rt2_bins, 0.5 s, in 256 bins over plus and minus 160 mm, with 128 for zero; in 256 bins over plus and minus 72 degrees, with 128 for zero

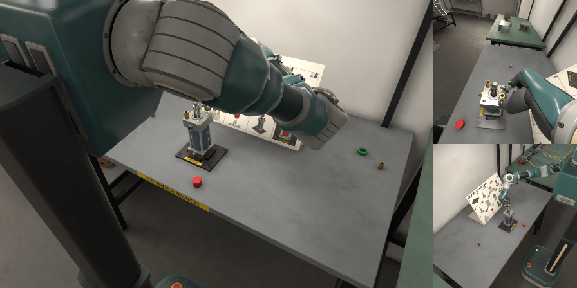R 435 88 209, -46 14 -88, 27 96 2, 2, tips 15 32 124, 16 55 126, 6 45 63, -10 43 55, -22 42 51. Base. Camera -219 -387 771, 61 42 -67, 52 -85 -6

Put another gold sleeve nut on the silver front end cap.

0 128 128 118 129 127 129 255 128 128 128 128 128 128 128 128 128 128 128 128 128 128 128 128 128 128
